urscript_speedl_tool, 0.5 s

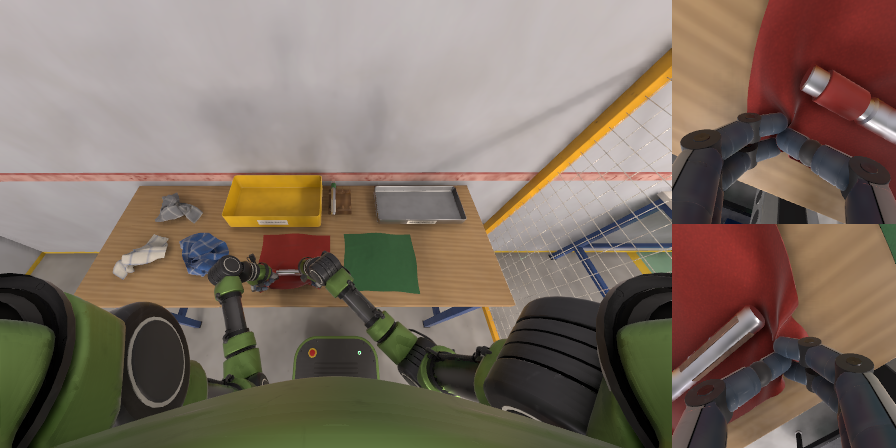R -84 850 272, 2 100 -1, 83 -2 -56, 0, tips 0 -3 141, 12 1 143, -12 5 144. L -269 868 261, -1 100 -1, 91 2 41, 0, tips 0 3 137, 12 -6 141, -12 -8 142. Base. Head 0 58. Camera 882, 0 85 53, 100 0 0

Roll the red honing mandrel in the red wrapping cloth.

speedl(in_tool([0.000, 0.000, 0.000, 0.00, 0.00, 0.00]), a=5) # right
rq_move(255) # right
set_thumb([0.000, 0.000, 0.000]) # right
set_index([0.000, 0.000, 0.000]) # right
set_middle([0.000, 0.000, 0.000]) # right
speedl(in_tool([-0.001, 0.010, 0.000, 0.00, 0.00, 0.00]), a=5) # left
rq_move(221) # left
set_thumb([0.000, 0.025, 0.013]) # left
set_index([0.000, -0.020, 0.009]) # left
set_middle([0.000, -0.019, 0.008]) # left
set_base([0.000, 0.000, 0.000])
set_head([0.00, 0.00])
